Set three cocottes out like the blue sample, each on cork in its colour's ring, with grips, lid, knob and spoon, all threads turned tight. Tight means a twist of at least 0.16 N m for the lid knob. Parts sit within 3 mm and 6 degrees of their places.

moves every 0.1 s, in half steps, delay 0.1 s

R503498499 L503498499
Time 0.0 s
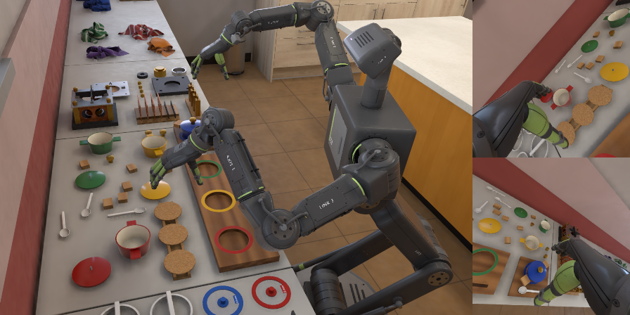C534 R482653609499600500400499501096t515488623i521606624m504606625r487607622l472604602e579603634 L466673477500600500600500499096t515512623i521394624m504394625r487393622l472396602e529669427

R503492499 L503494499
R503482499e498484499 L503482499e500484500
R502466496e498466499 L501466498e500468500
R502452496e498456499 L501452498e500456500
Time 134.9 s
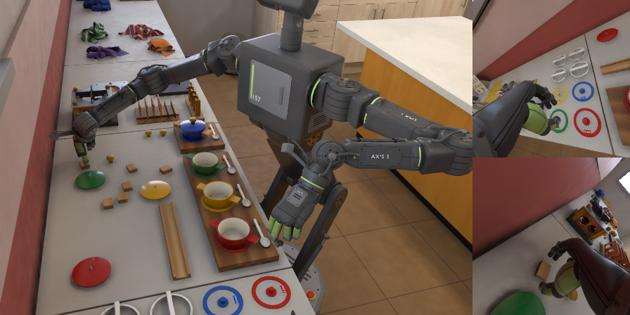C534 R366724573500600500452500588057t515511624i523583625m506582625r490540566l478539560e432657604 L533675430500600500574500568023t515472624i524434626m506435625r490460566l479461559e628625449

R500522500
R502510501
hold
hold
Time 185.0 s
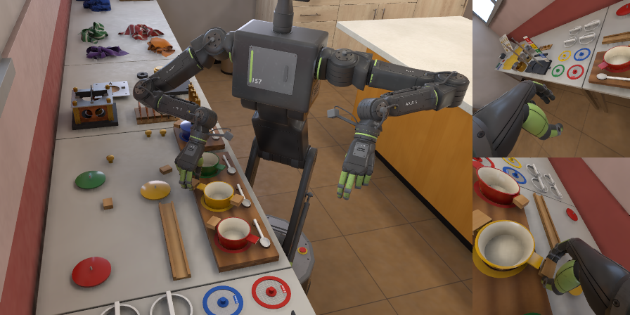C534 R470717532500600500452500412034t515522624i524572625m506571625r490543556l478542551e425671606 L581675478500600500541500591053t515487624i524419626m506420625r490460566l478461559e661624533

R500496500
R504498500e499498493
R505498498
R508498497
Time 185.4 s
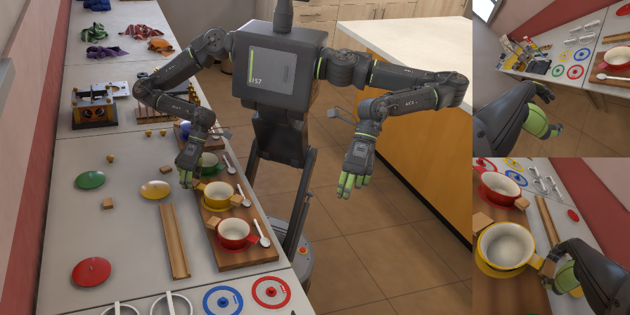C534 R471717532502600499454500411034t515522624i524572625m506571625r490543556l478542551e424670606 L581675478500600500541500591053t515487624i524419626m506420625r490460566l478461559e661624533

R508498497t500515497
R508498497
hold
hold
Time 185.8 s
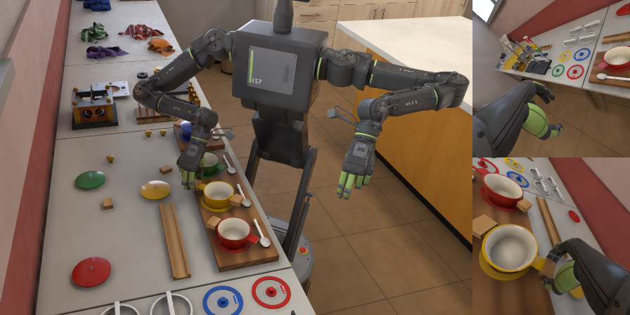C534 R473717531502600499454500411034t515522624i524571625m506571625r490543556l478542551e425672604 L581675478500600500541500591053t515487624i524419626m506420625r490460566l478461559e661624533

hold
R505500498
R513500495
R516498494
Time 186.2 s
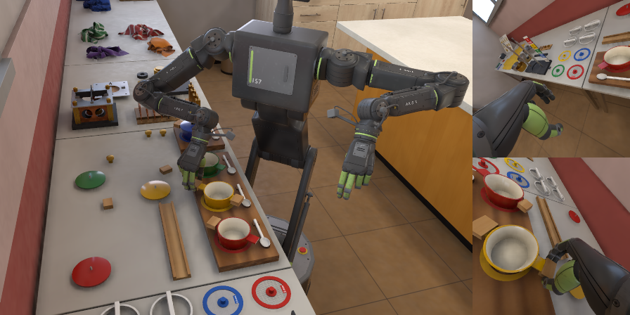C534 R474717530502600499453500412034t514522624i524571625m506571625r490543556l478542551e426673603 L581675478500600500541500591053t515487624i524419626m506420625r490460566l478461559e661624533

R515498496500502500500
R512500497
R510500498500502500500
R506498501
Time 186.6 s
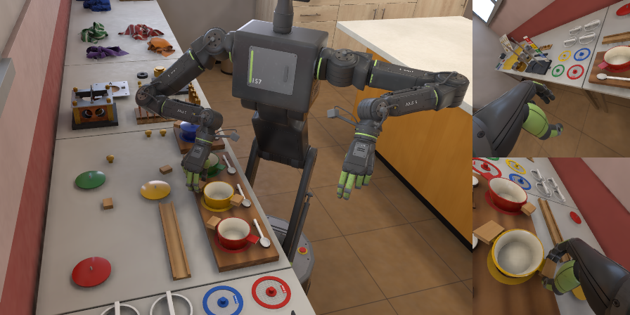C534 R477717529502600499452500412034t514522624i524571625m506571625r490543556l478542551e429675600 L581675478500600500541500591053t515487624i524419626m506420625r490460566l478461559e661624533

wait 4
Rt502516497
hold
hold
Rt501508499i499496500m500496499
Rt499500500i500499500m500499500
Rt500498500i500502500m500502500
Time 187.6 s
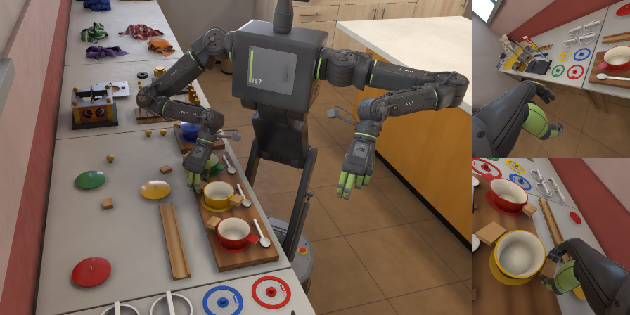C534 R477716529502600499452500412036t514521625i524572626m506572625r490543556l478542551e429675600 L581675478500600500541500591053t515487624i524419626m506420625r490460566l478461559e661624533

Rt500496500i500504500m500504500
Rt500490500i500510500m500510500r500499502l500499501
R499500502i500510500m500510500r500498506l501497503
Ri500506500m500506500l501498505
Rt501498500r500500502
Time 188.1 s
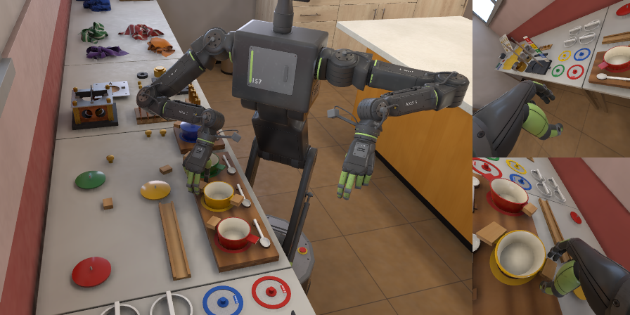C534 R477717529502600499452500412057t514511625i524583626m507583625r490541561l478539554e429675600 L581675478500600500541500591053t515487624i524419626m506420625r490460566l478461559e661624533

Rr501499503
Rr501499503l500500502
R499488502r500499503
R497470501r500500502l500500502
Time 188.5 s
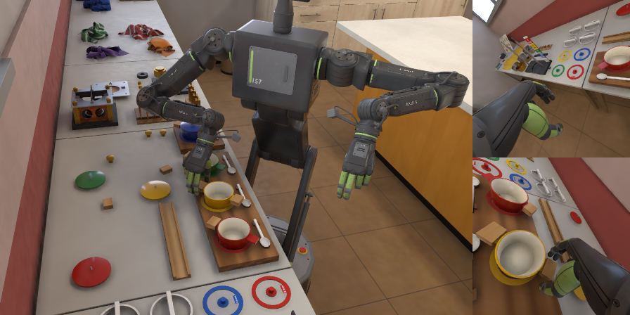C534 R477717529502600500452500412057t515511625i524583626m507583625r491540564l478539557e429675600 L581675478500600500541500591053t515487624i524419626m506420625r490460566l478461559e661624533

R479458497500494500500r500500502
R446456494500484500500l501500502
R417466490500476500500e442422547
R398480488500470500500
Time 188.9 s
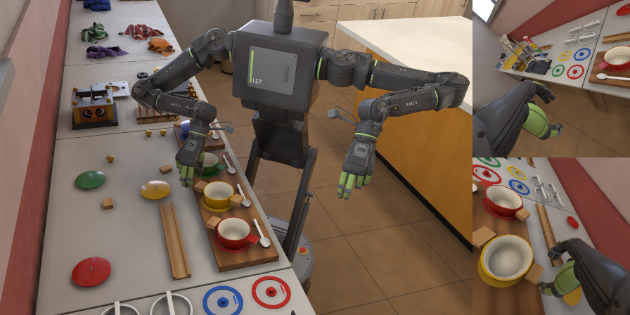C534 R470708527501600500459500409057t515511625i524583626m507583625r490540566l479539559e424670601 L581675478500600501541500591053t515487624i524419626m506420625r490460566l478461559e661624533

R389490484500468500500
R389496484500466500500
R389496484498466499500
R389498484498468499500
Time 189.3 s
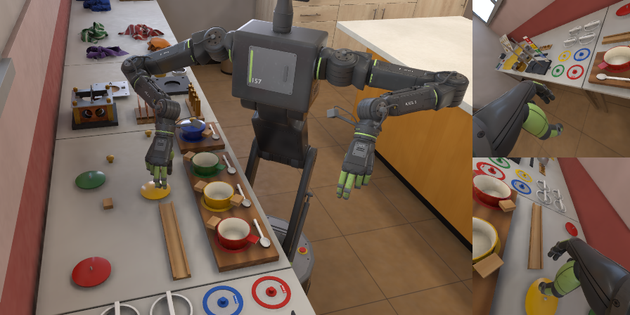C534 R446707524501600501483501401057t515511625i524583626m507583625r491540566l479539559e415653614 L581675478500600500541500591053t515487624i524419626m506420625r490460566l478461559e661624533

R387498483498468499500
R389498484498466499500
R389500484497466501500
R391504485499466502500
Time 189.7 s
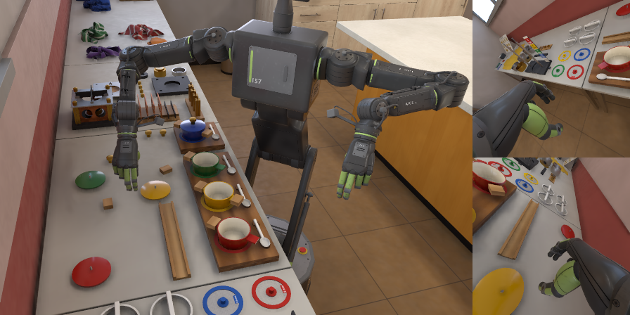C534 R421706519501600500507500400057t515511625i524583626m507583625r491540566l479539559e412645618 L581675478500600500541500591053t515487624i524419626m506420625r490460566l478461559e661624533

R397516485499468502500
R408534485497470501500
R432548492499478502500
R464550497499488502500
